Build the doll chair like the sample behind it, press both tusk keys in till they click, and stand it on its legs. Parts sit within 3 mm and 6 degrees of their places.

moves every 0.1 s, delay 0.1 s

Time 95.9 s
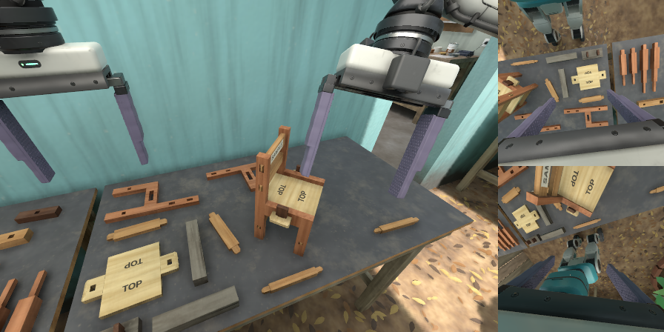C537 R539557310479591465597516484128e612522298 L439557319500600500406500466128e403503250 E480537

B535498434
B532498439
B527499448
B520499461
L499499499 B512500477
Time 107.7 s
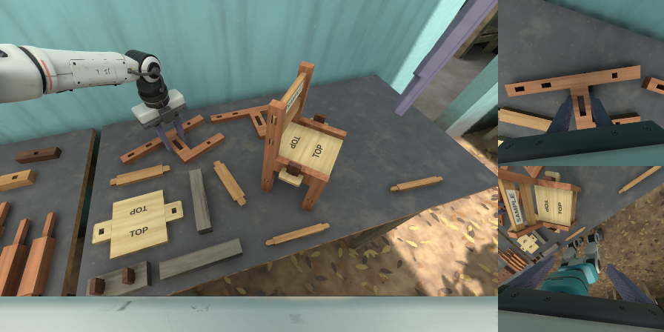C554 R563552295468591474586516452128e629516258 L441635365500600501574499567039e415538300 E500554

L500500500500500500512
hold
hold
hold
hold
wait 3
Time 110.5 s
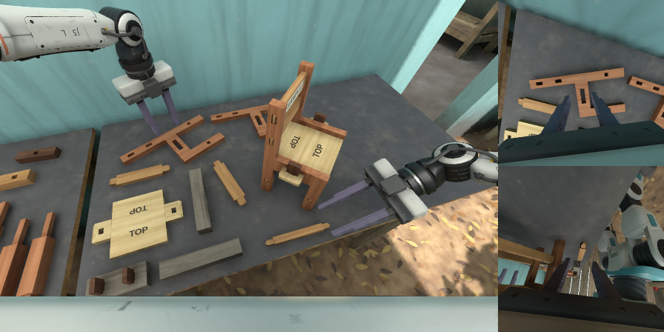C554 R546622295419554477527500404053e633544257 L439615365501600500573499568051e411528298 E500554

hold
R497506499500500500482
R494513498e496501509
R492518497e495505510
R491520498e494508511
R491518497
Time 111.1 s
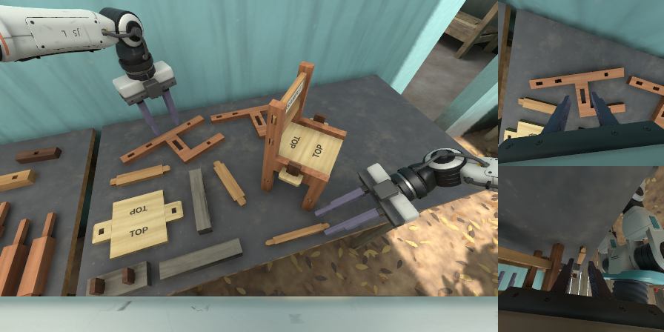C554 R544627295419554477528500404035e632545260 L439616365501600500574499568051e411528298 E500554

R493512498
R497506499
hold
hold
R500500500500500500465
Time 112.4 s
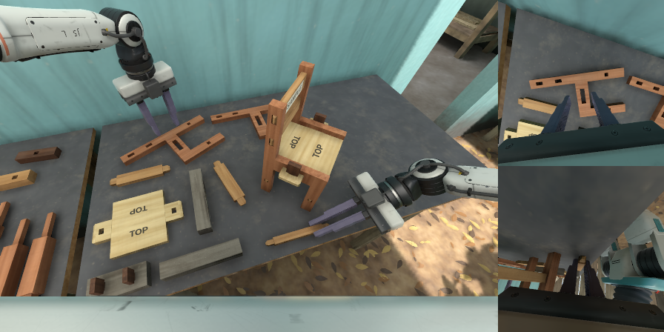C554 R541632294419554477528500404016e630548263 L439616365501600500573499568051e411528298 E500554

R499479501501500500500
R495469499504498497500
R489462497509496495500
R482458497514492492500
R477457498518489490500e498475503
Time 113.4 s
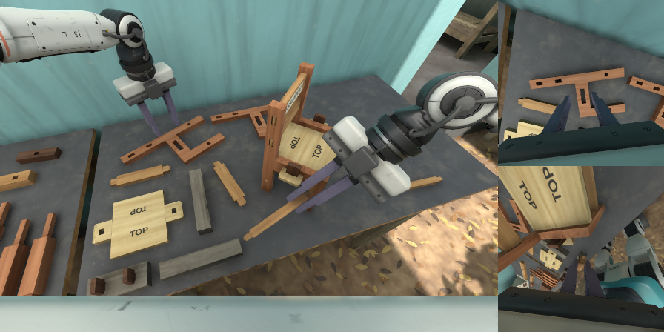C554 R521596296444582489560530426016e626526268 L439616365501600500573499568051e411528298 E500554

R467476522518483490500e456463533
R466480526518483490500e452468530
R466483530517483490500e451474526
R467486533517482491500e451481522
R467489534517482491500e452485518
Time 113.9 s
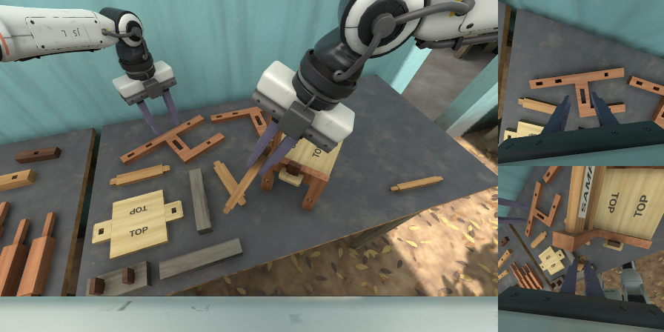C554 R502584310464593504586535462016e600507286 L439616365501600500573499568051e411528298 E500554

R467493536517481491500e452489515
R467497539517480492500e454495513
R468501541516480493500
R470506542516480493500
R473511543515479494500
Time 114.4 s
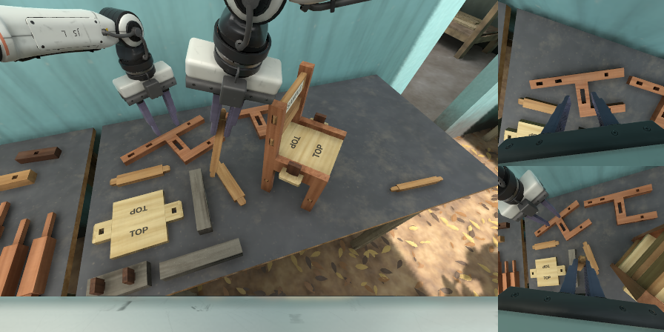C554 R484582331475594521597524507016e574503295 L439616365501600500573499568051e411528298 E500554

R475515545515478495500
R478518545515477496500
R481520544515478497500
R486520539514480498500
R491518533512482499500
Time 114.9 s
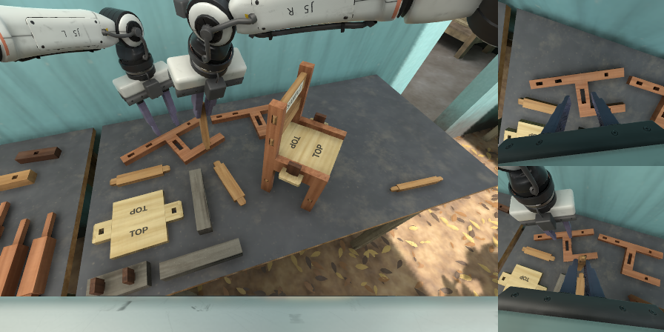C554 R471591354471589536586508551016e559514301 L439616365501600500574499568051e411528298 E500554

R496514525509486500500
R499511516506491501500e502508502
R501506509503496501500e502503501
R501502503501499500500
hold
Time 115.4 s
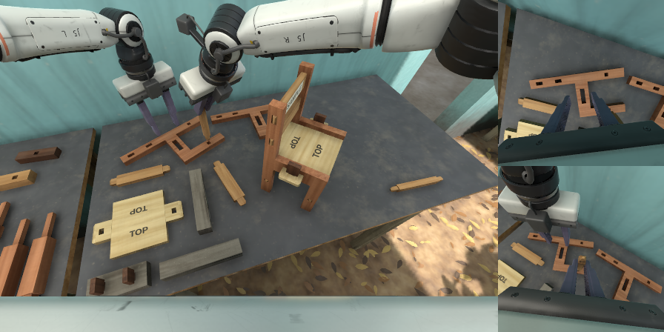C554 R469597364464584540574500567016e558522303 L439616365501600500573499568051e411528298 E500554

hold
R500505499
R500510498
R500512498
R500512499
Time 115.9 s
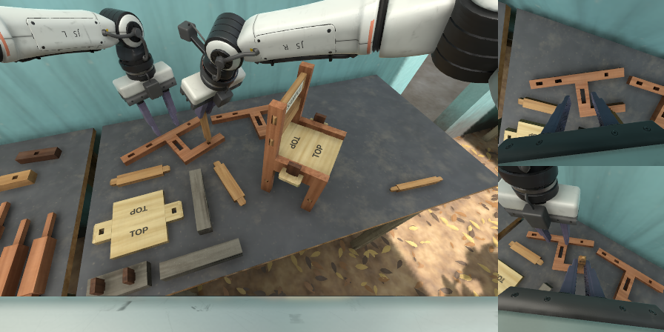C554 R469600364464584540575500567016e557523303 L439616365501600500573499568051e411528298 E500554

R500512500
R500511500
R500506500
hold
hold
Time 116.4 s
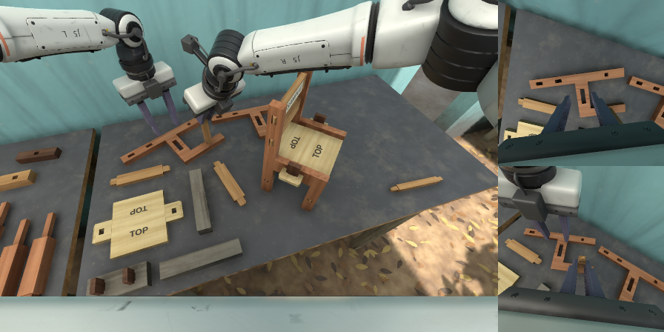C554 R469605364464584540575500567016e557525304 L439616365501600500574499568051e411528298 E500554

R500500500500500500512
hold
hold
hold
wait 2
R501499500 L501500501
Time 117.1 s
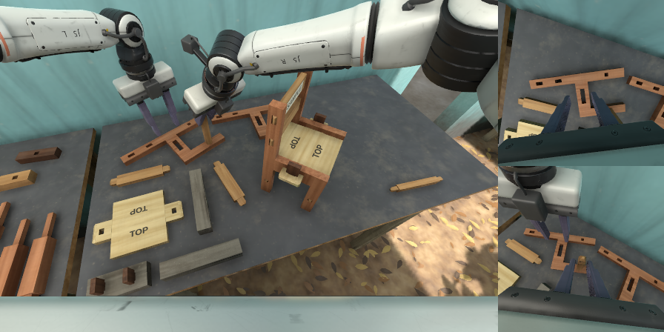C554 R469605364464584540575500567028e557526304 L439616365501600500574499568051e411528298 E500554

R502492498 L506499504501504499500
R503482496 L514498508502509498500
R506470493499500499500 L523496514504514497500
R509461489498500498500 L531495519505519495500
R515456483498500497500 L538495522507523494500
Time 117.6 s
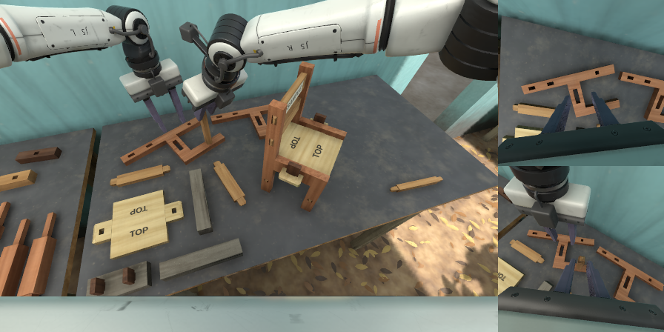C554 R470597362465585540575500566028e560521303 L445615369504600503582495558051e414529299 E500554

R522455476497500497500 L541494523508524494500
R528457471497499497500 L539494520508523495500
R532461468497499498500e534472483 L535495517508520496500
R534464467497499499500 L526496512506515496500
R535465466497499499500 L517497508504511497500
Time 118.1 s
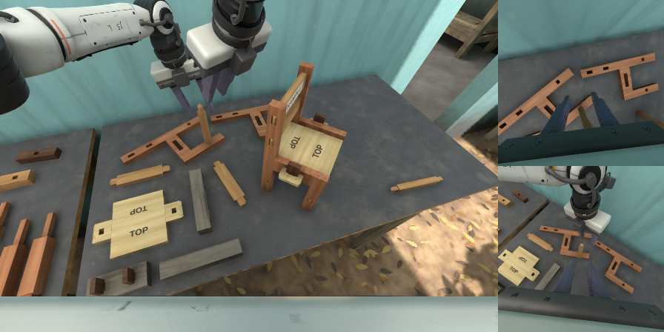C554 R483573348468588536574499567028e574505296 L466612380517598511597481517051e426534303 E500554

R536466465498498499500 L508499505
R536468465 L503500502501501500500
R535470466498499500500 L500500500501500500500
R532472469498499500500e533493474
R526478476499499500500e525494477
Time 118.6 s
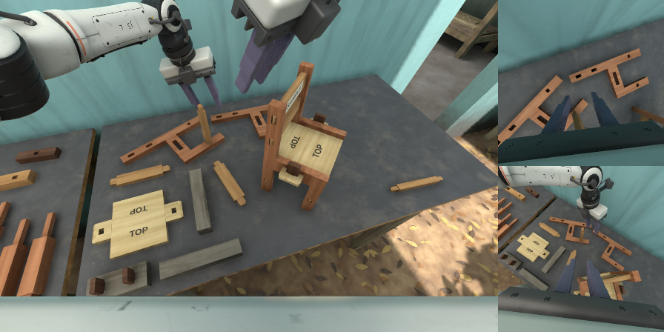C554 R503554329468588534572500569028e596497283 L471611382521597513597478506051e429535304 E500554

R518485483
R509493491
hold
R500500500
hold
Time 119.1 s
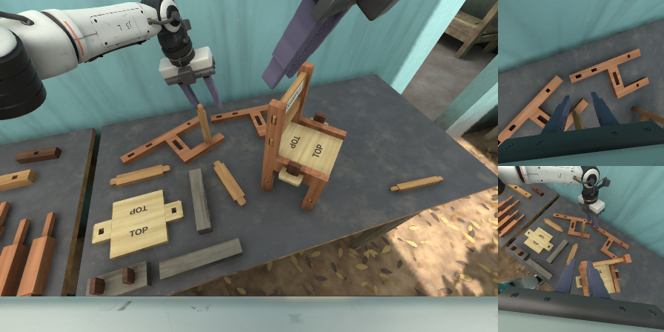C554 R511547321467589533572501570028e604495276 L471611382521597514597478506051e429535304 E500554

hold
B500500493
B500500481
L502500500 B500500468
R502500500 B500500456
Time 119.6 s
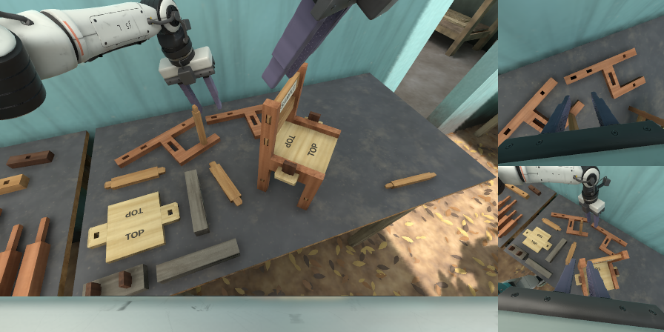C554 R511547321467589532572501570028e604495277 L471611382521597514597478506051e428535303 E500554

B500500446
L501500500 B500500437
B500500431
R501500500 B500500428
L500499501 B500500428
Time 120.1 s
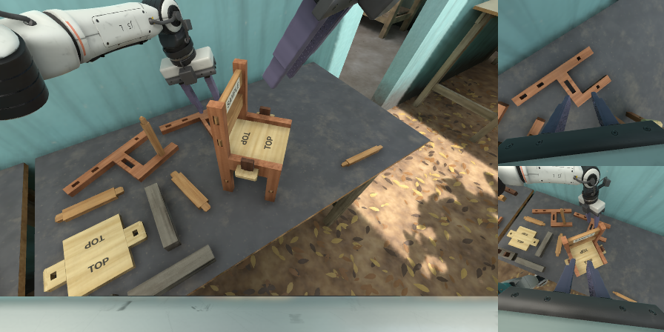C554 R512547321467589532572501570028e603496278 L471611382521597513597478506051e427535302 E500554

B500500430
B500500433
B500500440
B500500449
L499500500 B500500459
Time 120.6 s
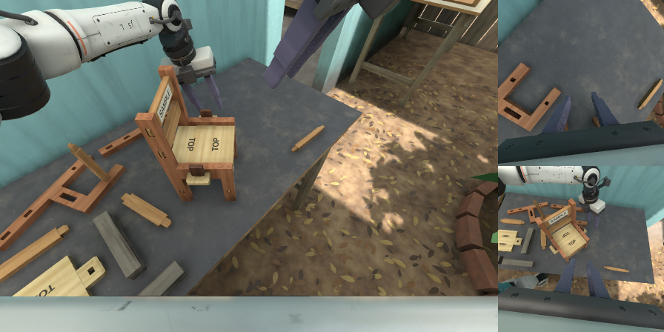C554 R512547321467589532572501570028e603496278 L471611382521597513597478506051e428535302 E500554

R499500500 B500500471
L499500500 B500500484
R498500500 L498500500
hold
hold
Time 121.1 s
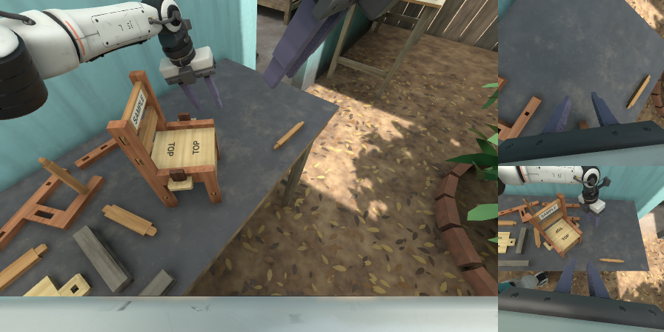C554 R511547321467589532572501570028e604496276 L471611382521597514597478506051e429535304 E500554

L500500500
hold
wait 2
Le502495500
Le504491500
Le505490500
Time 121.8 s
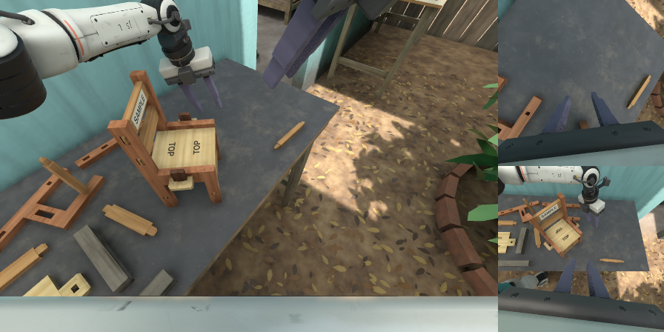C554 R511547321467589532572501570028e604495276 L471611382521597513597478506051e429534304 E500554

Le506490500
Le507490500
Le507491500
hold
Le504496500
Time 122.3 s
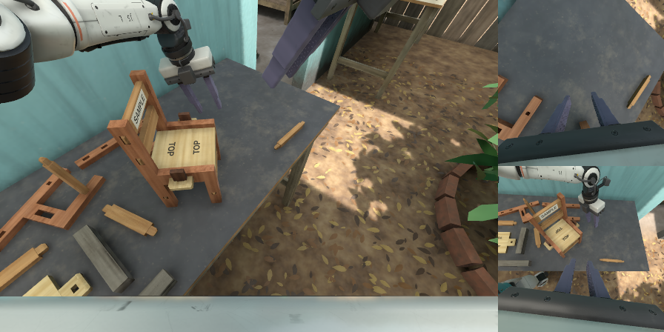C554 R511547321467589532572501570028e604495276 L471611382521597514597478506051e433529304 E500554

hold
hold
hold
L507501498501503500500
L516502497503506501500e499500500
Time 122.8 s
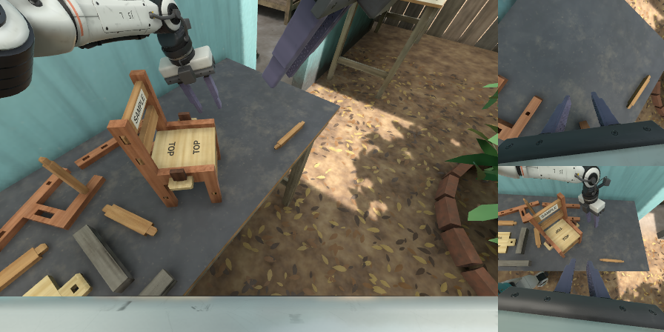C554 R511547321467589532572501570028e604495276 L471611382521597514597478506051e434528304 E500554

L526503495505509502500e499501500
L534505492507513502500e502499501
L543506490509516501500e507494500
L549507489510518501500
L552509486511519501500
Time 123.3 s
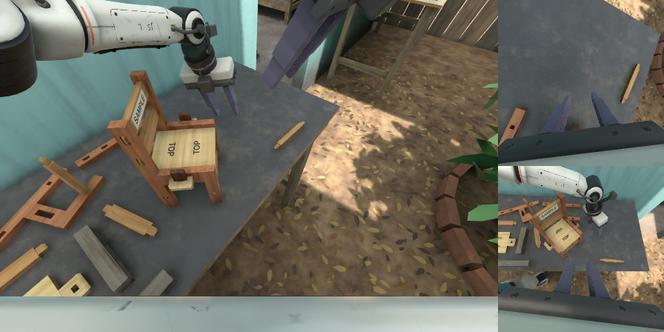C554 R511547321467589532572501570028e604495276 L487613379522596520597481484051e435527304 E500554

L551511485512519501500e511501500
L550511484513519500500e512503501
L549510484513519500500e516501500
L542509486512516500500e515501499
L534508488510513500500e512505500
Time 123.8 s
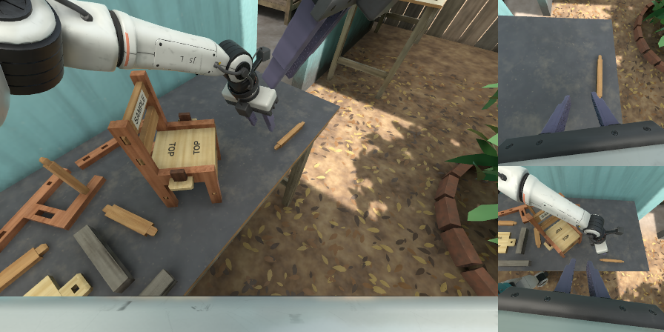C554 R511547321467589532572501570028e604495276 L515619370529590532584492446051e444527304 E500554

L525506491508510500500e510504500
L517504494505507500500
L508502497502503500500
L502500499
hold
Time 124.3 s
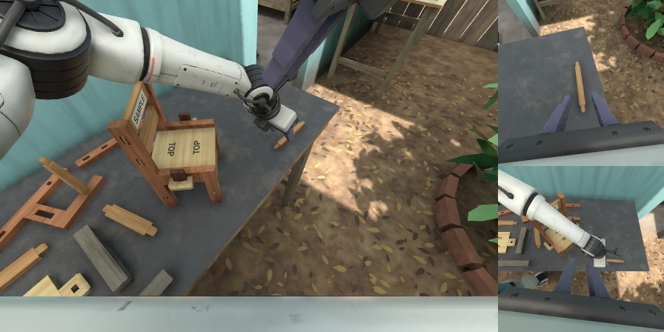C554 R511547321467589532572501570028e604495276 L527622366535586538574500432051e449528304 E500554

hold
L501507502501500500484e499509501
L502515504e499519502
L503521505
L504522505
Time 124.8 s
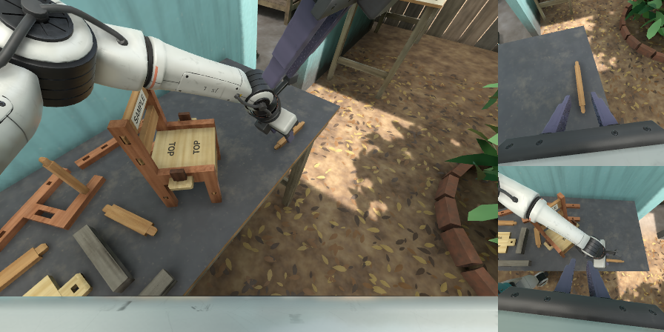C554 R511547321467589533572501570028e604495276 L528625367535585539574501432039e449532304 E500554

L504520503
L502514503
L501507502
hold
hold
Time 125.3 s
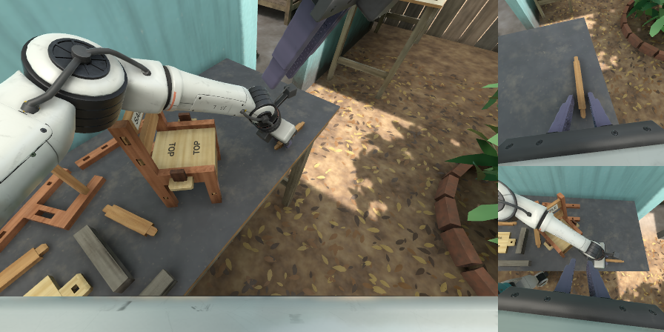C554 R511547321467589532572501570028e604495276 L530634368535585539574500432035e452540304 E500554

L500500500500500500465
hold
hold
hold
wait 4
L500490500
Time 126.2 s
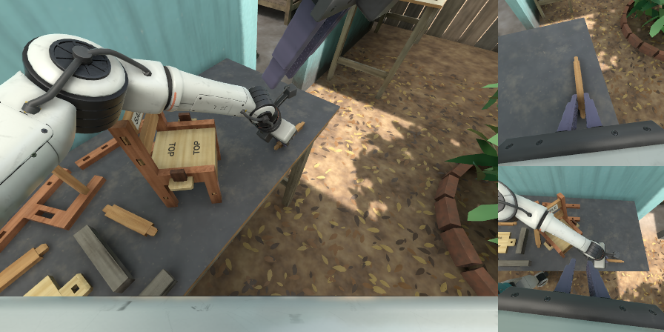C554 R511547321467589532572501570028e604496276 L530634369535585539574500432016e452540304 E500554

L499479499499498499500
L494471497495494497500
L488468495491490496500
L482468494487485494500
L478472494485482492500
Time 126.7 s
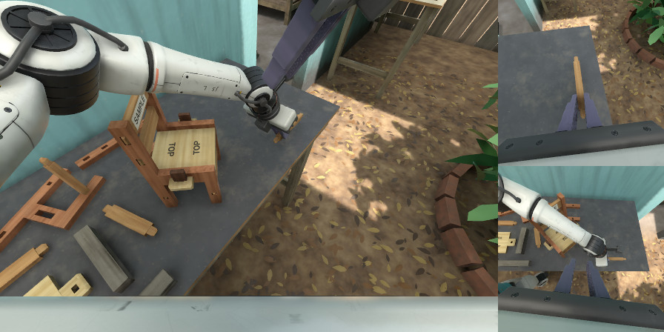C554 R511547321467589532572501570028e604496276 L527622367535586536579493440016e447532304 E500554

L477475495484481492500
L477476496484480492500
L477477498484480492500
L477476500484480492500
L476477501485480491500
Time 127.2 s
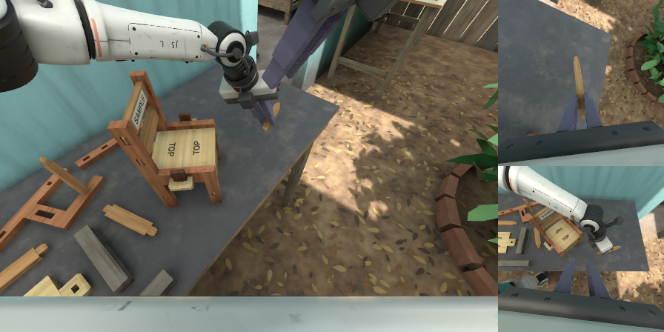C554 R511547321467589532572501570028e604496276 L514608365538590523592467479016e433526303 E500554

L474477503485480491500
L474476505485480491500
L473476508486480491500
L472476509486480491500
L470476510486480491500
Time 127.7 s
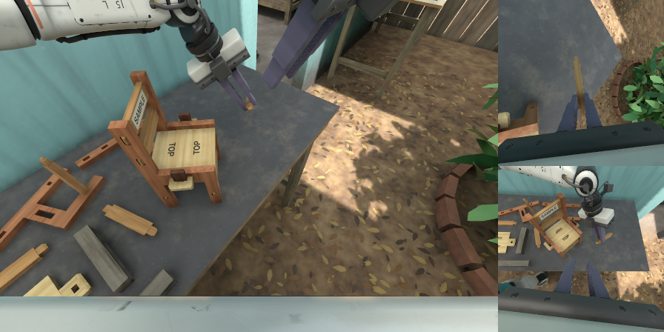C554 R511547321467589532572501570028e604496276 L500594367546587514583452526016e421523301 E500554

L469477511486480491500
L468478512486480491500
L469480512488481491500
L471482511490484492500
L477487508492488494500
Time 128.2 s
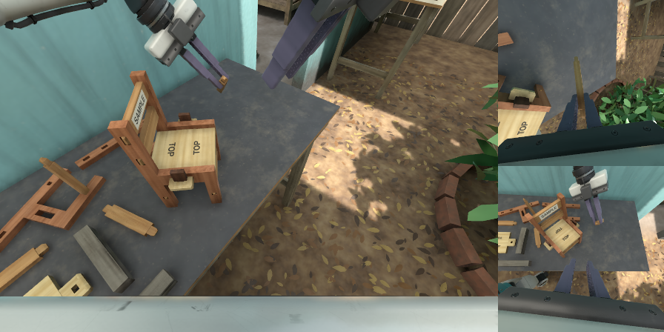C554 R511547321467589532572501570028e604496276 L483581373557581512556451567016e412523297 E500554

L485492506495492496500
L493496503498496498500
L498499501
hold
L500500500
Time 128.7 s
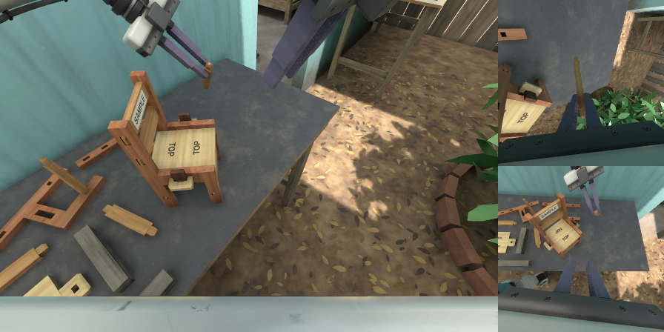C554 R511547321467589532572501570028e604496276 L475577376561578513543454578016e409524296 E500554

B500500501
B500500510
B500500526
L498500500500499500500 B500500543
R498500500 B500500555
R498500500 L498500500 B500500561
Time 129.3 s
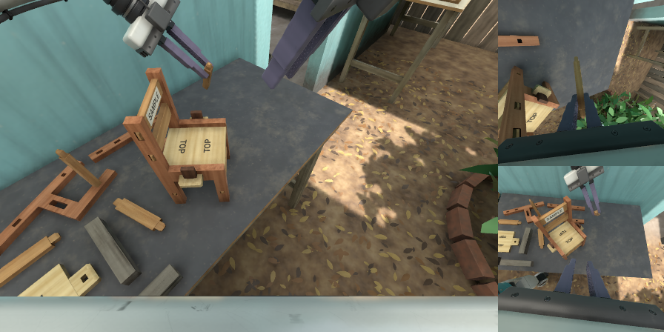C554 R511547321467589532572501570028e604496276 L475577376561578513543454578016e409523296 E500554

B500500560
B500500553
B500500541
B500500524
L502500500
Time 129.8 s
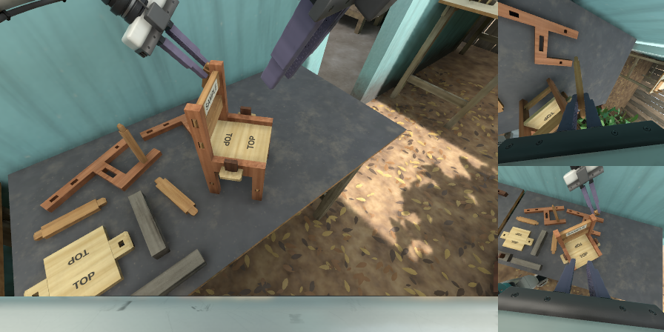C554 R511547321468589532572501570028e604495276 L475577376561578513542454578016e409524296 E500554

R502500500 L503500500
hold
hold
hold
L500500500
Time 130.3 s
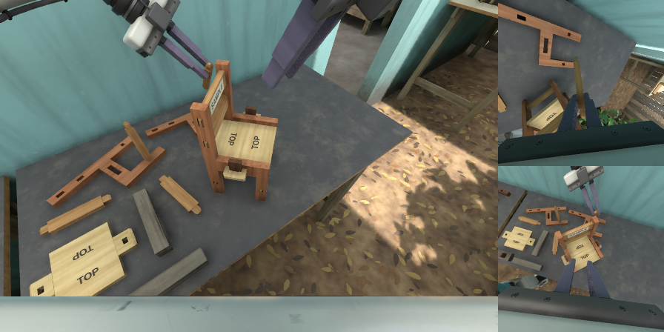C554 R511547321467589533572501570028e604496276 L475577376561578513542454578016e409524296 E500554

Le498508501
Le497516502
Le497516501
Le498516501
Le500515502
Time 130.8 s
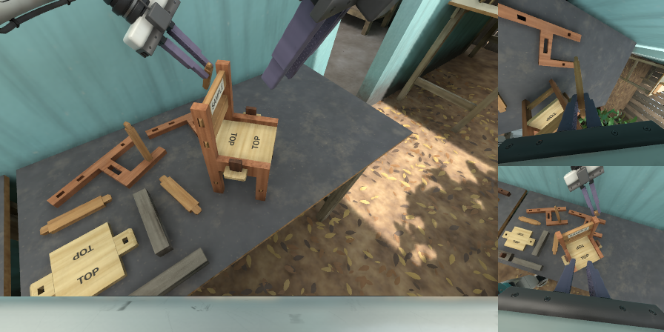C554 R511547321467589532572501570028e604496276 L475577376561578513542454578016e408529297 E500554

Le501515502
Le501516501
Le502515502
hold
hold
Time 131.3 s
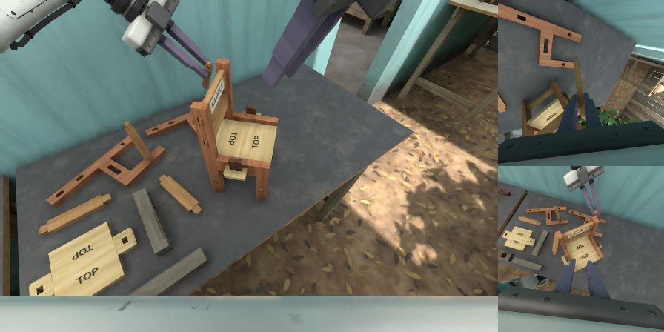C554 R511547321467589532572501570028e604495276 L475577376561578513542454578016e408537297 E500554

hold
hold
L493501499499496498500
L486502498497492496500
L477504498495487493500
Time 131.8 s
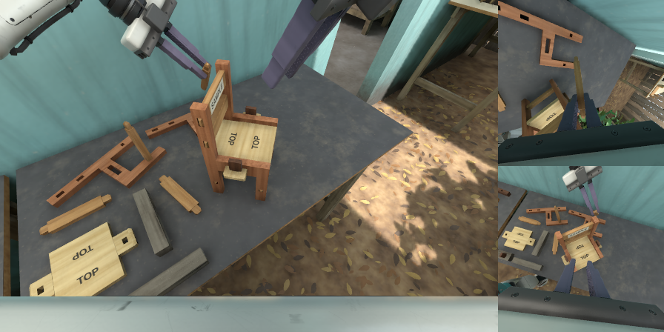C554 R511547321467589532572501570028e604495276 L473578375561577515538454580016e406538297 E500554

L470506497494483491500
L463507496493479489500
L459508495493477488500
L457509495493477488500
L455509494493477489500
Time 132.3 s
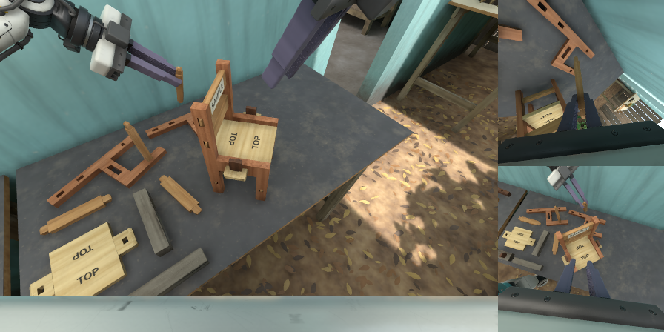C554 R511547321467589532572501570028e604496276 L454581374567567531496461592016e388544284 E500554

L454510494493477489500
L453511493494477488500
L452512492495477489500
L451512491495476489500
L450513490494476489500
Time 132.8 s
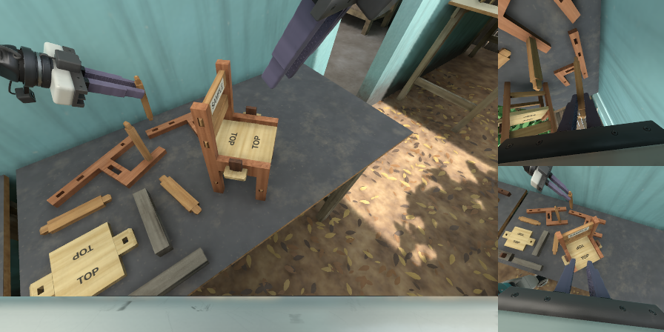C554 R511547321467589532572501570028e604496276 L427587370562558554449478583016e372548262 E500554

L450515489495477489500
L455515490496479490500
L461514490496482492500
L471511492497486494500
L480508495498490496500
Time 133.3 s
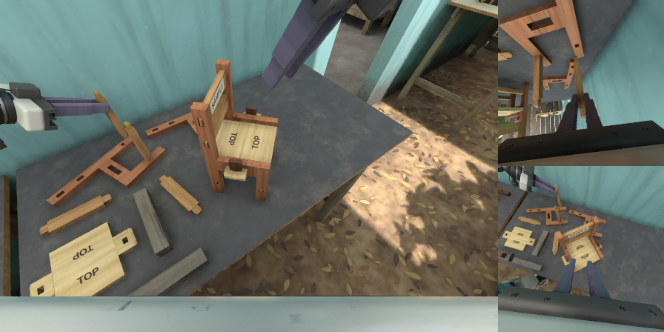C554 R511547321467589532572501570028e604496276 L403595364547553571418497556016e365545244 E500554

L490505497
L497502499500499500500
hold
hold
hold
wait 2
